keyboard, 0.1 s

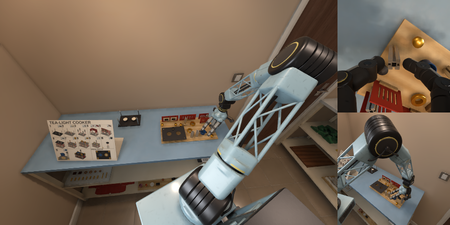R 378 794 650, -2 100 -2, -81 -3 -58, 30, tips 0 -27 176, 30 122 159, 0 26 178, -30 125 157. Base. Camera 1757, 0 70 71, 100 0 0

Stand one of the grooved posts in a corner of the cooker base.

> a1 f3 w1
